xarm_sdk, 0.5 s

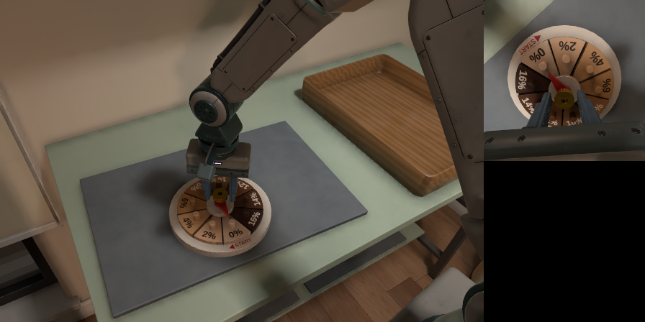R 534 60 76, 0 -1 -100, 66 75 0, 38. Base. Camera 110 333 639, 58 -44 -69, -59 -81 3
arm.set_servo_cartesian([534.4, 59.7, 75.8, -179.8, 0.3, 138.4])
arm.set_gripper_position(295)
base.move(0.0, 0.0, 0.0)

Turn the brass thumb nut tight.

arm.set_servo_cartesian([534.6, 59.7, 75.8, -179.7, 0.3, 127.8])
arm.set_gripper_position(2)
